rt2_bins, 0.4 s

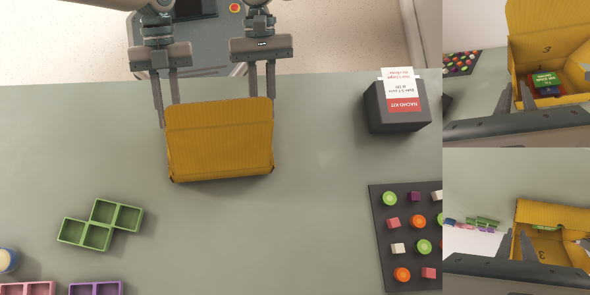R 625 -90 96, 82 -4 -58, 5 100 0, 22. L 637 118 96, 81 -5 -58, -6 -100 0, 22. Base. Camera 923 -28 899, -26 5 -96, 16 99 1

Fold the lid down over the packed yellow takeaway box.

0 104 105 149 133 141 132 211 101 156 152 131 140 116 196 128 128 128
